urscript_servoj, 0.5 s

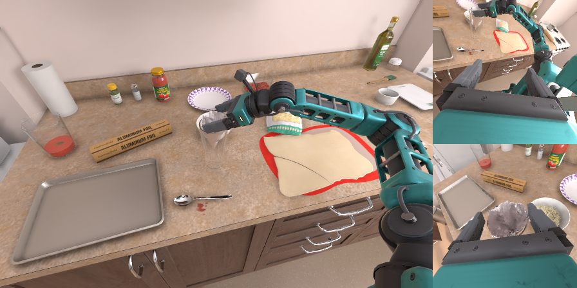R joints 43 85 -29 113 -105 48 20, 527 -381 1118, 84 18 -52, 20 -98 0, 94. L joints 77 36 -19 129 -67 83 31, 271 52 1277, 6 -89 -46, -94 -20 26, 94. Torso joints 201. Camera 255 41 1499, 38 -60 -70, -85 -52 -1
servoj([0.7493, 1.4761, -0.5101, 1.9731, -1.8376, 0.8293, 0.3417]) # right
rq_move(1) # right
servoj([1.3406, 0.6266, -0.3246, 2.2582, -1.1607, 1.4443, 0.5355]) # left
rq_move(0) # left
set_torso([0.201])

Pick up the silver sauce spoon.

servoj([0.7963, 1.4802, -0.4747, 1.9880, -1.7897, 0.9009, 0.3294]) # right
